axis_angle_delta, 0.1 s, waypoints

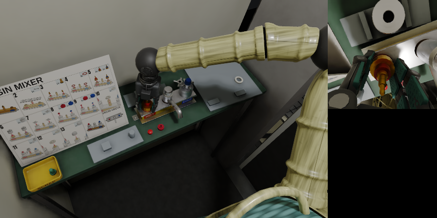R 636 6 72, 0 0 -100, -45 -89 0, 42. Base. Camera 147 155 832, 50 -22 -84, -29 -95 8

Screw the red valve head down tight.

position: 0.0 0.0 0.0; rotation: -0.01 -0.01 -1.00 5.6; gripper: 3.2
base: 0.0 0.0 0.0
